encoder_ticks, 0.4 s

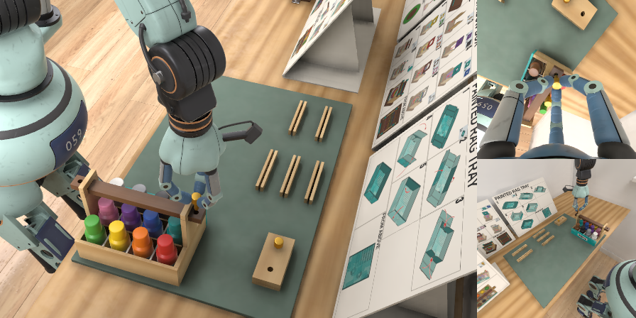R joints 27 20 107 5 45 62, 407 -207 178, 1 0 -100, -4 -100 0, 12, tips 0 -14 146, 12 7 146, -12 7 146. Torso joints 270. Base. Camera 601 -722 821, -17 68 -72, 97 26 2
2350,2281,3270,2110,2555,2757,12,0,-14,146,12,7,146,-12,7,146,270,0,0,2048

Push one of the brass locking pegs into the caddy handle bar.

2348,2286,3284,2108,2530,2759,0,0,-8,144,5,3,142,-4,3,142,270,0,0,2048
